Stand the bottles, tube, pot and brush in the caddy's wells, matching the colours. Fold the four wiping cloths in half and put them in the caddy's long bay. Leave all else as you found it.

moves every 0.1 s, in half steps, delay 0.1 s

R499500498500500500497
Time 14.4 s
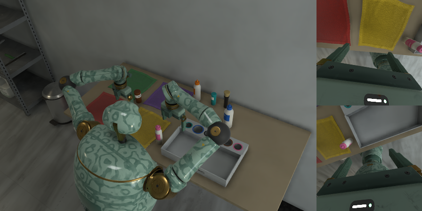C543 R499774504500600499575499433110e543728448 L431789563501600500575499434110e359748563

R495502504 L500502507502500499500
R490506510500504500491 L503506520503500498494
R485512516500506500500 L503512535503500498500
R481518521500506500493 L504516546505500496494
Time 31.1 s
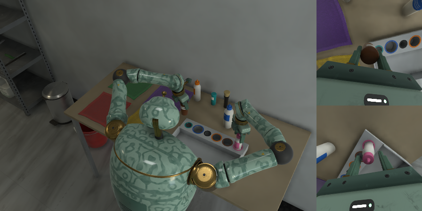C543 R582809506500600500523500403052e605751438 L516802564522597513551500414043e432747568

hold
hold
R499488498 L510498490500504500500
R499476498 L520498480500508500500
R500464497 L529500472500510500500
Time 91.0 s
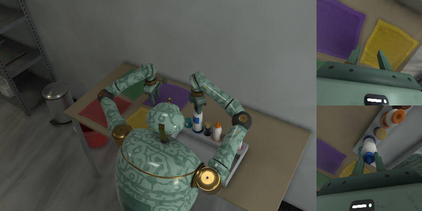C543 R532792541500600500531500405029e578759490 L473806584512599494455500411050e403783571

R500506497
R499506498
R499504498
R499502498
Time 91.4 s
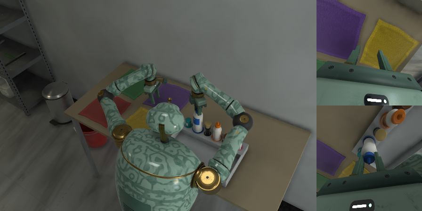C543 R532794541500600500531500405029e579761490 L473806584512599494455500411050e403783571

R499502498
hold
hold
hold
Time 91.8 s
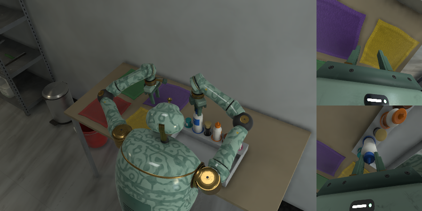C543 R532794541500600500531500405029e579761490 L473806584512599494455500411050e403783571

R499502498
R499506498
R500510500
R499512498
R499514498
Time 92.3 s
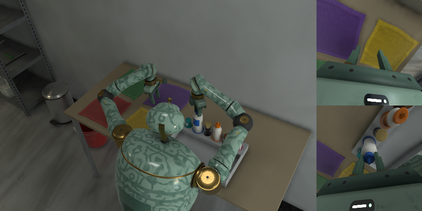C543 R532797541500600500531500405029e579763491 L473806584512599494455500411050e403783571

R500514497
R500514497
R499514498
R499512498
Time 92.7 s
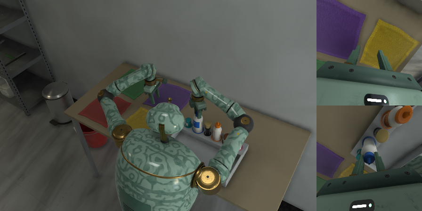C543 R532800541500600500531500405029e580765491 L473806584512599494455500411050e403783571

R499510498
R500508500
R500504500
R499500498
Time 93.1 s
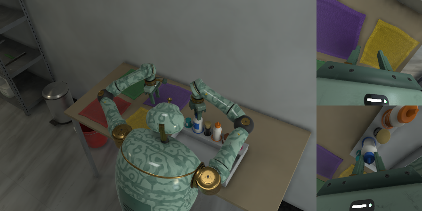C543 R532803541500600500531500405029e581767491 L473806584512599494455500411050e403783571

hold
hold
hold
R499500498500500500521
hold
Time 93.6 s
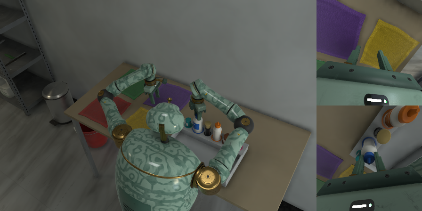C543 R532803541500600500531500405029e581767491 L473806584512599494455500411050e403783571

hold
R502498499
hold
R499498498
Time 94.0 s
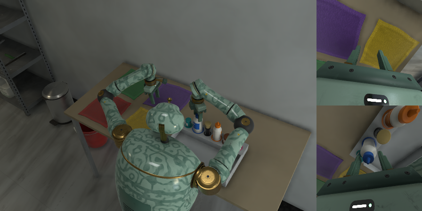C543 R532803541500600500531500405050e581767491 L473806584512599494455500411050e403783571

hold
hold
hold
R499492498e499486496 L499492498e498490497
R498476497e493446480 L498478497502500499500e493466490
